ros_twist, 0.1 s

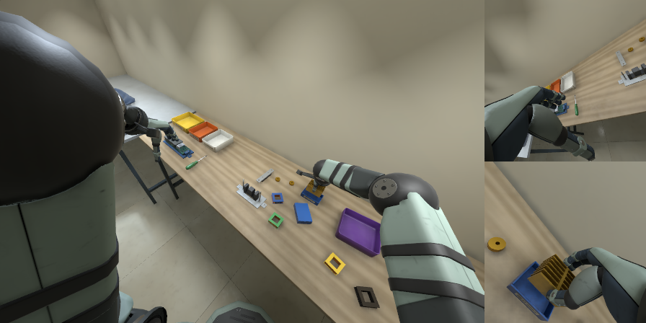R 669 -224 76, 0 0 -100, 86 -50 0, 38, tips 13 14 104, 20 65 105, 5 65 105, -9 36 47. L 461 321 379, 0 0 -100, -100 0 0, 81, tips 13 10 103, 18 -89 104, 3 -89 105, -11 -90 102. Base. Camera 136 18 684, 71 15 -69, 21 -98 0

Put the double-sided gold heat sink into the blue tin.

right_twist: {linear: {x: -0.023, y: 0.015, z: -0.011}, angular: {x: 0.08, y: 0.03, z: -0.08}}
right_gripper: {position: 0.024}
right_thumb: {thumb_x: 0.000, thumb_y: 0.000, thumb_z: 0.000}
right_index: {index_x: 0.000, index_y: 0.000, index_z: 0.000}
right_middle: {middle_x: 0.000, middle_y: 0.000, middle_z: 0.000}
right_ring: {ring_x: 0.000, ring_y: 0.000, ring_z: 0.000}
left_twist: {linear: {x: 0.003, y: 0.001, z: -0.002}, angular: {x: 0.00, y: 0.00, z: 0.00}}
left_gripper: {position: 0.081}
left_thumb: {thumb_x: 0.000, thumb_y: 0.000, thumb_z: 0.000}
left_index: {index_x: 0.000, index_y: 0.000, index_z: 0.000}
left_middle: {middle_x: 0.000, middle_y: 0.000, middle_z: 0.000}
left_ring: {ring_x: 0.000, ring_y: 0.000, ring_z: 0.000}
cmd_vel: {linear: {x: 0.000, y: 0.000}, angular: {z: 0.00}}
